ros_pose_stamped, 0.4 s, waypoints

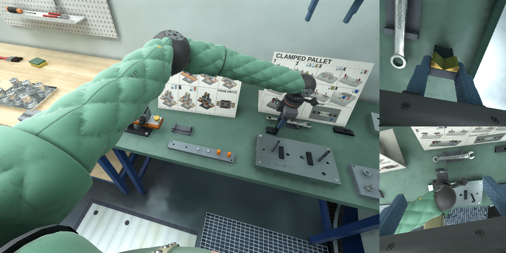R 860 -351 1328, 0 0 -100, 0 -100 0, 110. L 740 -324 931, 0 1 -100, -99 15 0, 34. Base. Head 8 49. Camera 144 4 1550, 64 10 -77, 15 -99 -1
right_pose: {position: {x: 0.8604, y: -0.3507, z: 1.3283}, orientation: {x: 1.000, y: 0.000, z: -0.001, w: 0.000}}
right_gripper: {position: 0.1100}
left_pose: {position: {x: 0.7397, y: -0.3244, z: 0.9308}, orientation: {x: -0.654, y: 0.757, z: 0.002, w: 0.002}}
left_gripper: {position: 0.0338}
base: {forward: 0.0000, left: 0.0000, turn_left: 0.000}
head: {pan: 0.148, tilt: 0.861}

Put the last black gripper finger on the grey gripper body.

right_pose: {position: {x: 0.8608, y: -0.3510, z: 1.3280}, orientation: {x: 1.000, y: 0.000, z: 0.000, w: 0.001}}
left_pose: {position: {x: 0.7396, y: -0.3157, z: 0.9583}, orientation: {x: -0.654, y: 0.757, z: 0.002, w: 0.002}}
left_gripper: {position: 0.0000}
head: {pan: 0.148, tilt: 0.860}
